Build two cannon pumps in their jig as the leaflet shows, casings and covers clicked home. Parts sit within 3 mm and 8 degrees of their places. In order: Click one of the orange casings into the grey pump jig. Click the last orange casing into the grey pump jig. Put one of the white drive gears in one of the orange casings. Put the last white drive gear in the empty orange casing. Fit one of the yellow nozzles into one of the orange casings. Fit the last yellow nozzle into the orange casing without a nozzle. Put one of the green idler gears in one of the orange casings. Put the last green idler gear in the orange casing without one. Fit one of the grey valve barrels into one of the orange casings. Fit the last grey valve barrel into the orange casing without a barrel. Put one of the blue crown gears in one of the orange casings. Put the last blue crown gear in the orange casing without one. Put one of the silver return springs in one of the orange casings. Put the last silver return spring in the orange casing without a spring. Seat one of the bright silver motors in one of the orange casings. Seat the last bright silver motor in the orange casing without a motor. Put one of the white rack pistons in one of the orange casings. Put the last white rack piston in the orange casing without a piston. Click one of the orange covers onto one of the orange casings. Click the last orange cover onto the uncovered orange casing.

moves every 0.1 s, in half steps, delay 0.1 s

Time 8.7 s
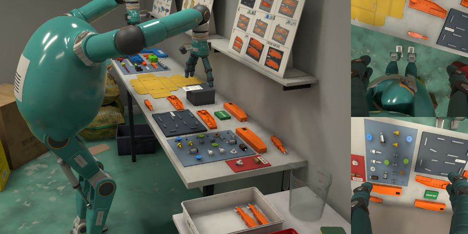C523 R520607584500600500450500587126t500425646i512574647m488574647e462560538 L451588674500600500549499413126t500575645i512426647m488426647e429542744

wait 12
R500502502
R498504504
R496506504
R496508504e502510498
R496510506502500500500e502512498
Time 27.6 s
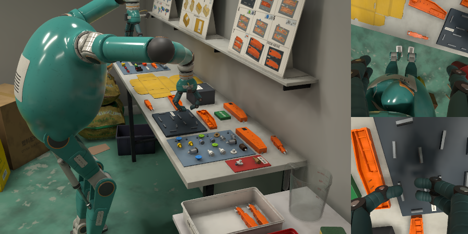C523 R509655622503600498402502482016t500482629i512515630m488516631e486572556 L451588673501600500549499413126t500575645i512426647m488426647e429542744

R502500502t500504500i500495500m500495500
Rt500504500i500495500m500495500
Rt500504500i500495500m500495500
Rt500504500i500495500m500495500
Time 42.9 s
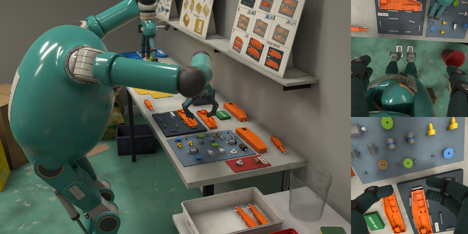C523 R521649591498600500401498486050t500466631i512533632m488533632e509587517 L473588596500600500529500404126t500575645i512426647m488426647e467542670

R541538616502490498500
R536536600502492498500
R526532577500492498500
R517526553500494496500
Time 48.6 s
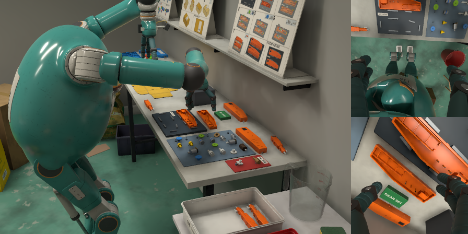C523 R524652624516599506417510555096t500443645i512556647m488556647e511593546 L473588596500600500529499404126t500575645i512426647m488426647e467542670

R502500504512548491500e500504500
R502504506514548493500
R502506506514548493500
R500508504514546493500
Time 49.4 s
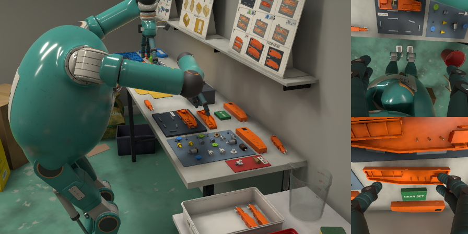C523 R525654626532594509472500596096t500443645i512556647m488556647e509599546 L473588596500600500529499404126t500575645i512426647m488426647e467543670

R500508500508520498500
hold
hold
R500500500500500500500
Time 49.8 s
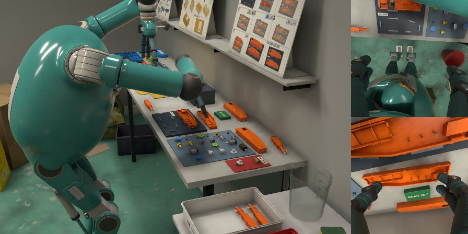C523 R525655626534593509484496599096t500443645i512556647m488556647e509601546 L473588596500600500529499404126t500575645i512426647m488426647e467543670

hold
R500502500
R506512500
R514526497
R512530497
R504524500
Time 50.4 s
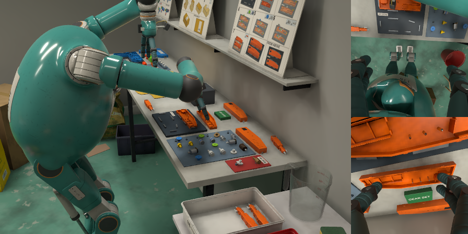C523 R527659626534593509484496599096t500443645i512556647m488556647e508603546 L473588596500600500529499404126t500575645i512426647m488426647e467543670

R500514502
R500506500
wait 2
R502504498500500500500
R502508496
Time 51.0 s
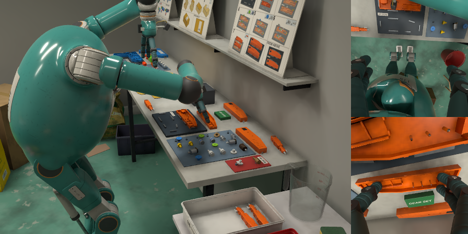C523 R527661626535593509484496599096t500443645i512556647m488556647e508604546 L473588596500600500529499404126t500575645i512426647m488426647e467543670

R507508490500506500500
R515508481500512500500
R521506475502516500500
R520506473502516502500
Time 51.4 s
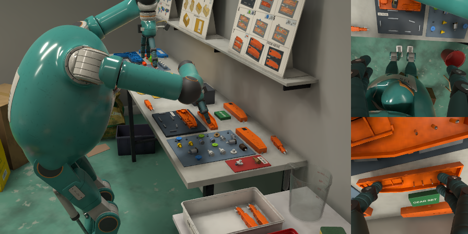C523 R529662624536593506489497599095t500443645i512556647m488556647e508604545 L473588596500600500529499404126t500575645i512426647m488426647e467543670

R515506477502512502500
R511506483502510500500
R507502490
R504498494t500499501
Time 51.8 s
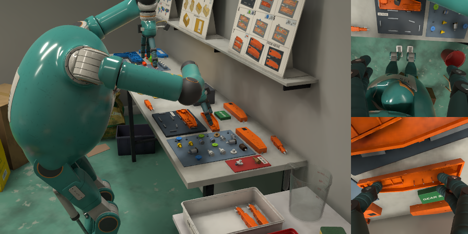C523 R532662620536593503498497600095t500443645i512556647m488556647e508604543 L473588596500600500529499404126t500575645i512426647m488426647e467543670

R502488498e504486494
R500478500
R500482500
hold
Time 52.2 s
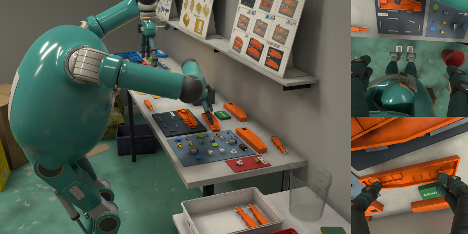C523 R532659619536593504498496600096t500442646i512556647m488556647e509602542 L473588596500600500529499404126t500575645i512426647m488426647e467542670

hold
R502496500504512504500t500505499i500497500m500496500
R504494498509526510500t500512500i500489500m500488500
R506494498513540515500t500511499i500489499m500488499
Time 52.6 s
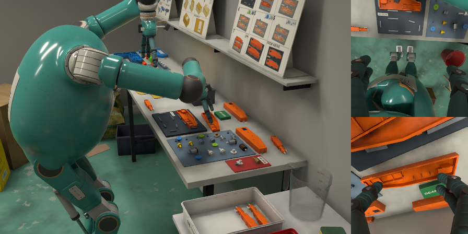C523 R533658619534594504505494600091t500445646i512554647m488554647e509602542 L473588596500600500529499404126t500575645i512426647m488426647e467542670

R508496496515554517500t500508499i500489495m500488494
R506498496515562519500t500505498i500488488m500488487
R506500498515564521500t500504496i500491489m500493491
R508502496511566519500t500506492i500496493m500497493
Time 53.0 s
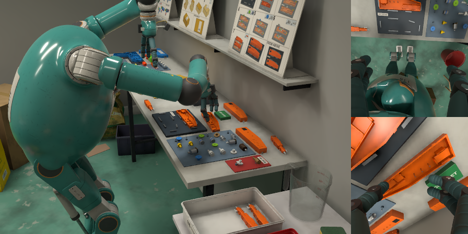C523 R534657618522598502545488588063t500456644i512537639m488536638e508605543 L473588596500600500529499404126t500575645i512426647m488426647e467542670

R508506496509566520500t500507490i500498495m500498495
R508506496507566520500t500504494m500498497
R508508496503566520500t500502496
R508512498501564518500t500502497
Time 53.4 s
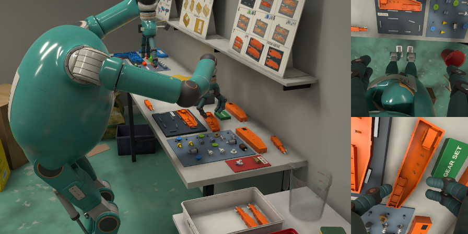C523 R535658617507600501584493554053t500463635i512533632m488533632e506608546 L473588596500600500529499404126t500575645i512426647m488426647e467542670

R506514496499560516500t500502500i500498500m500499499e497502516
R504514496499548512500t500504502i500496499m500496499
R504510498498534508500t500501499i500500501m500501500
R502506500498518504500t500500497i500501500m500501500
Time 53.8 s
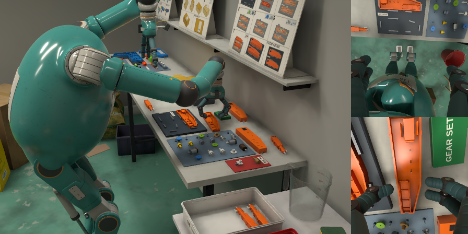C523 R536661617496600499599504516048t500466634i512531632m488531632e505609550 L473588596500600500529499404126t500575645i512426647m488426647e467542670

hold
hold
hold
R500514498502490500500
R500528498502484500500
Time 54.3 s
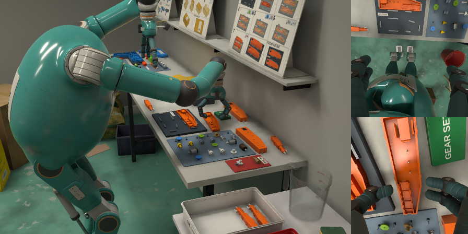C523 R536661617495600499599505511050t500466631i512533632m488533632e505609551 L473588596500600500529499404126t500575645i512426647m488426647e467542670

R500530498500488500500
R500524500
R500514500500498500500
R500506500
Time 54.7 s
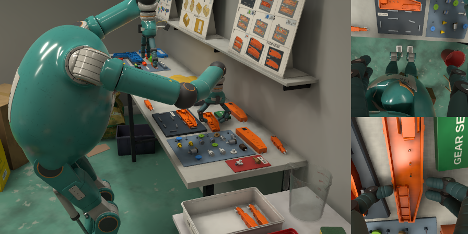C523 R536667616495600499598505519050t500466631i512533632m488533632e504611551 L473588596500600500529499404126t500575645i512426647m488426647e467542670

hold
hold
R500500502t500504499i500496499m500496499
Rt500505499i500495499m500495499
R502500502t500504499
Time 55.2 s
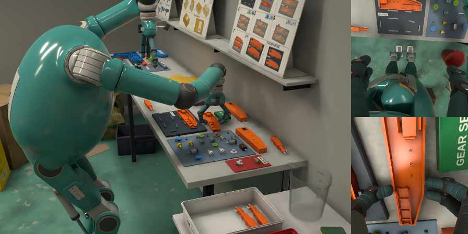C523 R536668616495600499598505520048t500466631i512532632m488532632e504612551 L473588596500600500529499404126t500575645i512426647m488426647e467542670

Rt500499500i500499499m500499499
Rt500507497i500493497m500493497
Rt500516494i500487495m500487495
Rt500522491i500483493m500483493
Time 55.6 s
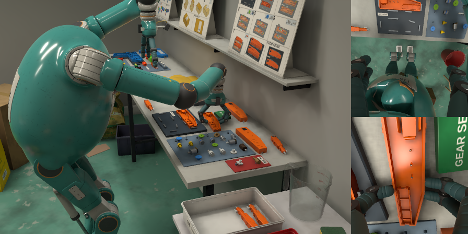C523 R537668617495600499598505520044t500468630i512529631m488529630e504611551 L473588596500600500529499404126t500575645i512426647m488426647e467542670

R498498500
R498490500t500522489i500481493m500481493
R496478500t500521489
R484466499
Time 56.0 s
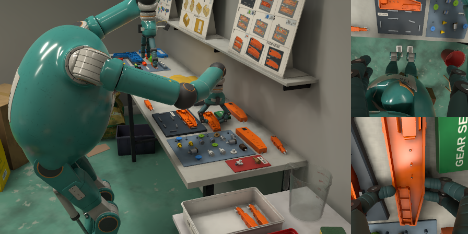C523 R536667617495600499598505520041t500470630i512528630m488528630e504611551 L473588596500600500529499404126t500575645i512426647m488426647e467542670

R466458496500498500500
R442456493500496500500e508490469
R420458495500494500500e514476461
R403472492500494500500e514476463
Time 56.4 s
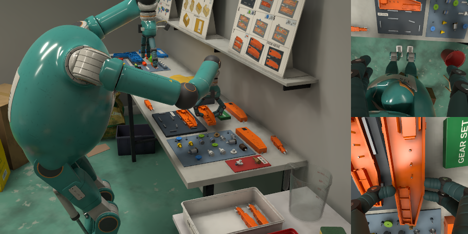C523 R529659616495600499598505521041t500470630i512528630m488528630e505610547 L473588596500600499529499404126t500575645i512426647m488426647e467542670

R393486490500494500500e510480469
R391500490498494502500e505490480
R397508492498496502500e503490490
R411518493500496502500e502498496
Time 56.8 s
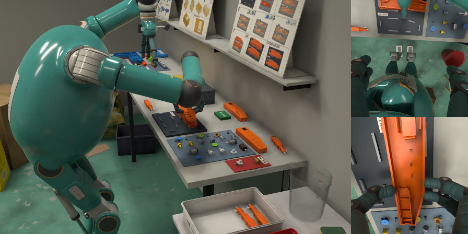C523 R507655614496600499596504526041t500470630i512528630m488528630e508606540 L473588596500600500529499404126t500575645i512426647m488426647e467542670

R430520494500496502500
R448522495
R464518498500498502500
R482512499
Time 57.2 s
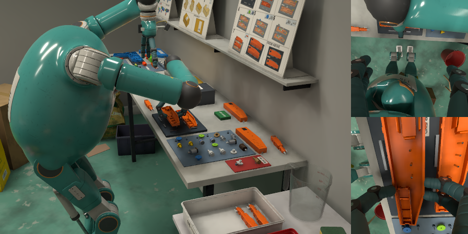C523 R490658613496600499596504528041t500470630i512528630m488528630e507607540 L473588596500600500529499404126t500575645i512426647m488426647e467543670

hold
R500500500
hold
R500502500
R500506502496498506500
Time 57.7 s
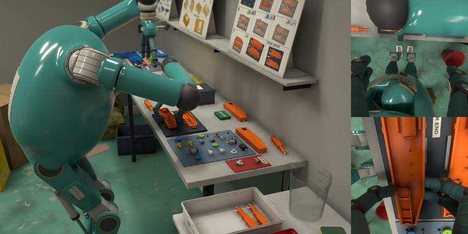C523 R488660612495600499596505529041t500470630i512528630m488528630e507609540 L473588596500600500529499404126t500575645i512426647m488426647e467543670

R500512502497498510500
R500516500
R500518498498500502500
R500518500
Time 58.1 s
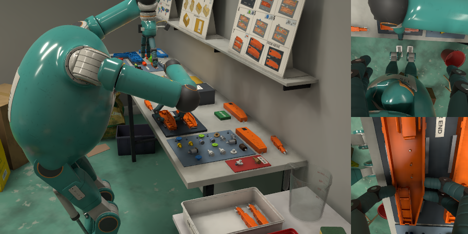C523 R488663612490599497595510530041t500470630i512528630m488528630e506610540 L473588596500600500529499404126t500575645i512426647m488426647e467543670

R500516500
R500516500
R500522500
R500524498
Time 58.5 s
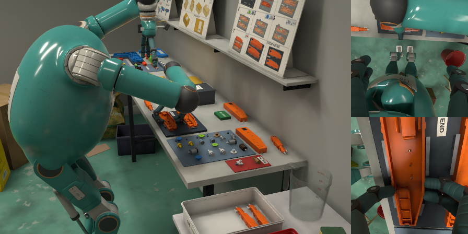C523 R488665613491600497595510530041t500469629i512527630m488528630e506611541 L473588596500600500529499404126t500575645i512426647m488426647e467542670

R500524498
hold
hold
R498514500
R498504500
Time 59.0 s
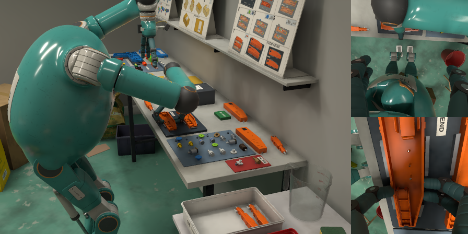C523 R488665613491600497595509530042t500468629i512527629m488527629e506611540 L473588596500600500529499404126t500575645i512426647m488426647e467543670

R498496500
R498492500
R498492500
hold
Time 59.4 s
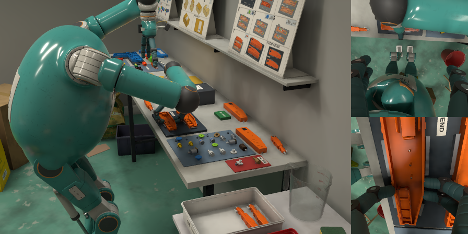C523 R488664612490599496595510530041t500469630i512527630m488528631e506611541 L473588596500600500529499404126t500575645i512426647m488426647e467543670

Ri500481491m500481491
hold
Rt500517493i500485494m500485494
Rt500506498i500495499m500495499
Rt500499500i500501500m500501500
Rt500498500i500502500m500502500
Rt500496500i500503500m500503500
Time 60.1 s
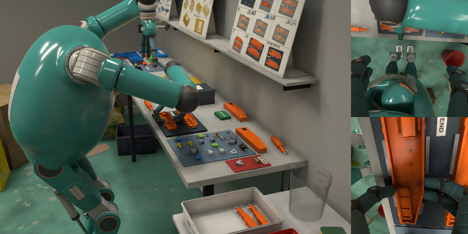C523 R488664612490599496595511530042t500469630i512529631m488529632e506611541 L473588596500600500529499404126t500575645i512426647m488426647e467542670

Rt500495501i500503500m500504500
Ri500503501m500503501
hold
Rt500501500
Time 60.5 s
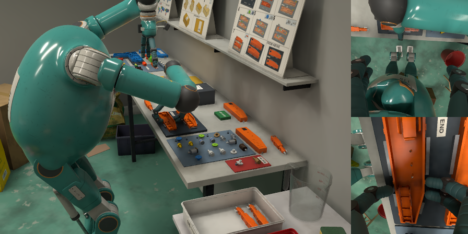C523 R488664613490599496595510530051t500464631i512533632m488533632e506611541 L473588596500600500529499404126t500575645i512426647m488426647e467542670

R500496500
R500490500
R500484500
R500480500
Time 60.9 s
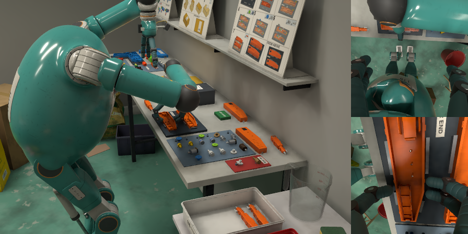C523 R488662613490599496595510530051t500465631i512533632m488533632e506610541 L473588596500600500529499404126t500575645i512426647m488426647e467543670

R500484500
hold
hold
hold
R513498487502490500500t500509499i500492498m500492498 L499510516
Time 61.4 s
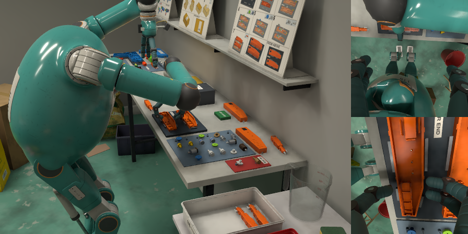C523 R488660612490599496595510530050t500465631i512533632m488533632e507609541 L473588596500600500529499404126t500575645i512426647m488426647e467543670

R526494470502480500500t500512499i500488498m500488498 L496520534
R543492453504468500500 L495530552
R557492441504458498500t500506499 L496538566
R572492424504448498500i500495500m500495500 L493550587
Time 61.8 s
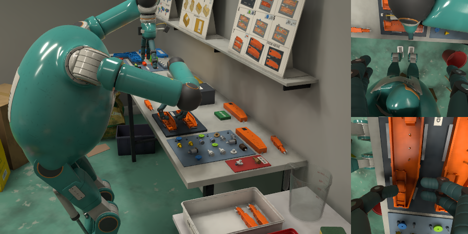C523 R493659607491600497590509543031t500476630i512524631m488524631e508606534 L472592603501600499529499404126t500575645i512426647m488426647e466545677

R585494409506438500500i500497500 L490560603
R591496403506432500500t500501500m500498500 L490564609
R591498403504432498500t500499500i500499500m500499500e485458415 L490564609502500502500e437542596
R591500403504430496500t500503498i500496498m500496498 L488564609e425538592
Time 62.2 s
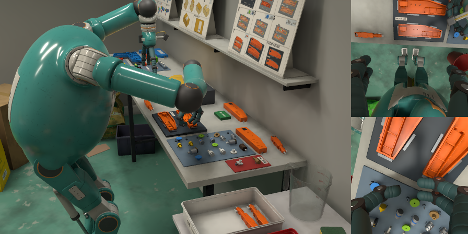C523 R511657588494600499563505578024t500479629i512519630m488519631e506600514 L471604624501600499530499404126t500575645i512426647m488426647e458555697

R593502403504430496500t500501500i500499500m500499500 L488566609
R591504403502430498500i500501500m500501500 L488568609
R589504405502432496500t500500501i500502501 L488566609
R581506413502438496500 L488566607
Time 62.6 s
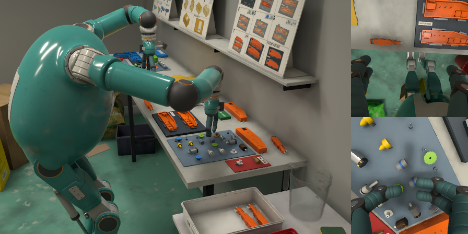C523 R531658567497600499516501599021t500480629i512518630m488518630e502592499 L469619648500600500530500404126t500575645i512426647m488426647e440564716

R570508426502448496500 L490564605
R553512445500460498500 L491558595500500500500
R536512462500470498500 L491552583e427498520
R519508481500484498500 L494542564
